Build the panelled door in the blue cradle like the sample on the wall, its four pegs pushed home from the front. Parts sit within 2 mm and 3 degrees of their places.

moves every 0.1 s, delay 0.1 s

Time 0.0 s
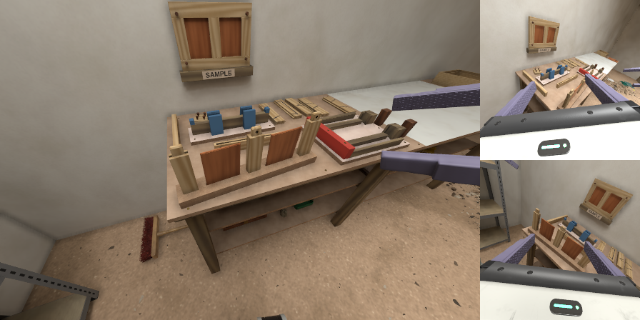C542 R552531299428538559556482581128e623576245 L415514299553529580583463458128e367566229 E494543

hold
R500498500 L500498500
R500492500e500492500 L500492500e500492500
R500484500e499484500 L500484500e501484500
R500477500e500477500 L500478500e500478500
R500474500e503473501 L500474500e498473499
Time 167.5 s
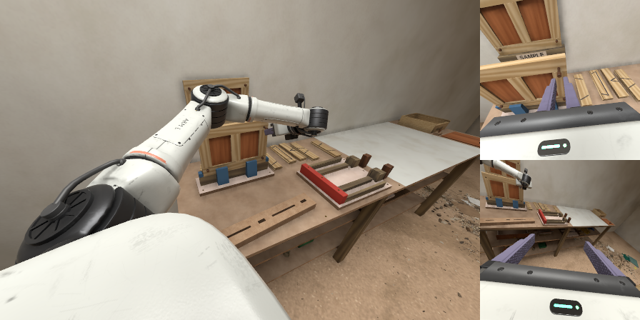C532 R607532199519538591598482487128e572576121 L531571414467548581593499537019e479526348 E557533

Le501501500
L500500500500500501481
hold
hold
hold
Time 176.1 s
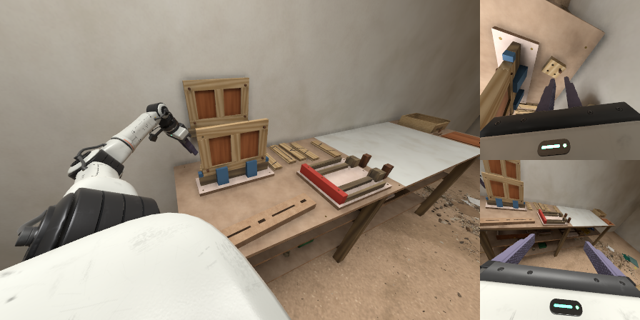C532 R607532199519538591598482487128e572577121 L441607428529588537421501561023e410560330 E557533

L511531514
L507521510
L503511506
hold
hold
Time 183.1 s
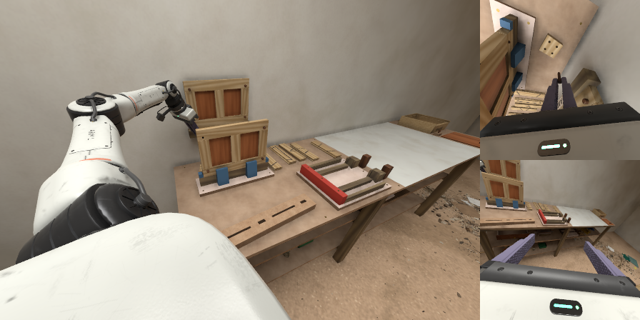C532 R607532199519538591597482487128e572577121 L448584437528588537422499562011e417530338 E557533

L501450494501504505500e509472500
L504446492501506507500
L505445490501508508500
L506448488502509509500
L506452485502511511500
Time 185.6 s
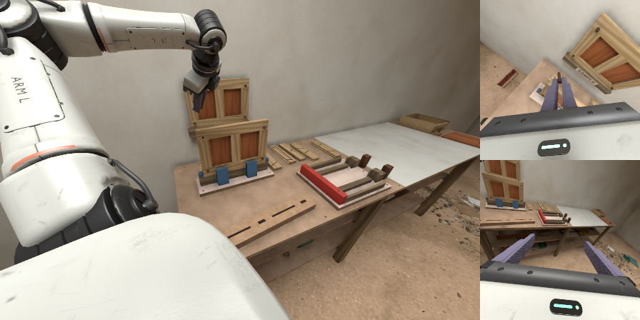C532 R607532199519538591597482487128e572577121 L460541397467575557545459579011e418494319 E557533

L507503485502512514500
L507503485502512514500
L507503484501512514500
L507503484501512514500e501499499
L507503485502513514500e498506504
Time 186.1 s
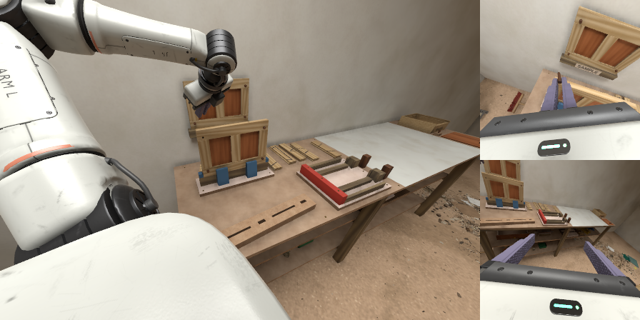C532 R607532199519538591597482487128e572577121 L464543388463563568572473564011e419490315 E557533

L507503485502512514500e500502502
L507505485501512514500
L507512486501512514500
L506523490501511513500
L502538500501507509500
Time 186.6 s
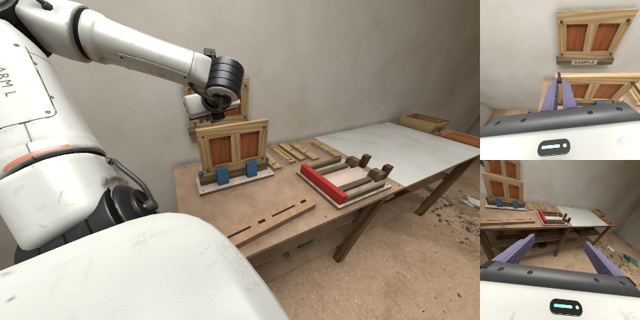C532 R607532199519538591598482487128e572577121 L468546380465551579589493544011e420489316 E557533

L498550507500504504500
L496552510500502501500
L495544512e510516523
L493524516e504508510
L493508517
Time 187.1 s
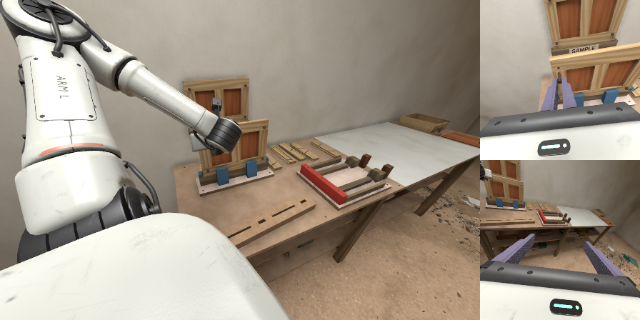C532 R607532199519538591598482487128e572577121 L467570383467547582593500537011e427496327 E557533

L495500510
hold
hold
L501500500
R500502500 L500502501e499504497
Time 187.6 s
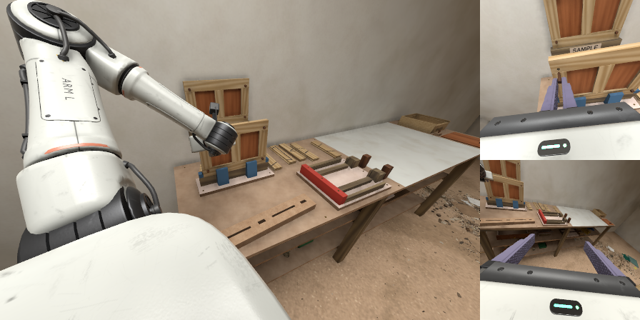C532 R607532199519538591598482487128e572577121 L465572388467547582593500537011e426496327 E557533

L499502503499500499500
L498500505498500499500
L497498507497500499500
L496500507
L497500506
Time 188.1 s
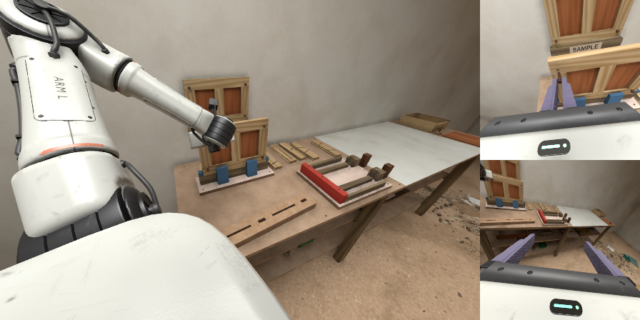C532 R607531199519538591597482487128e572576121 L464570389468549581593500537011e424495325 E557533

L498500505
hold
L500500501
hold
hold
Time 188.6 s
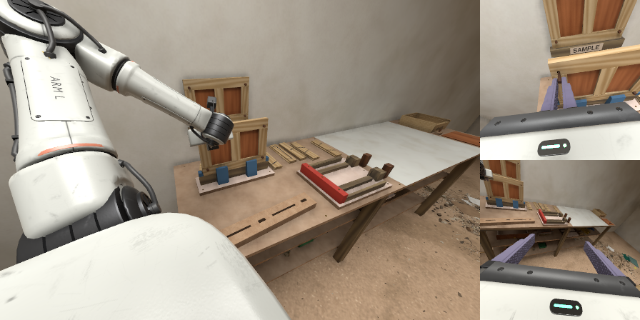C532 R607531199519538591597482487128e572576121 L463570392468550580593500537011e423495324 E557533

L500500500499500500500
L500499499498500499500
L500499499498500499500
L500499501498500499500
L498499503
L497499506498500499500
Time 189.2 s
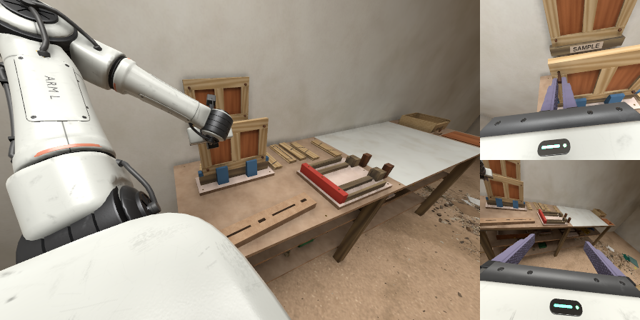C532 R607531199519538591598482487128e572576121 L463570392468553579593500537011e422495323 E557533

L497499507
L496499508499500500500
L495499509499500500500
L495500510
L496500510
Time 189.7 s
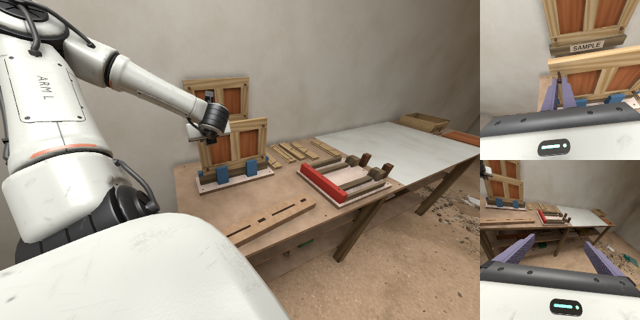C532 R607531199519537591598482487128e572576121 L462570394469556577593500537011e420495322 E557533

L496501508
hold
hold
L499501502502500501500
L501502497504500502500
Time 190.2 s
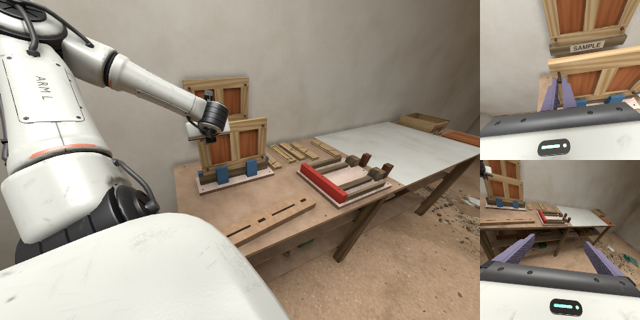C532 R607531199519537591598482487128e572576121 L462569395470556577593500537011e420495322 E557533

L503502493505500502500
L504501491504500501510e507499505
L503501494502500500508
hold
hold
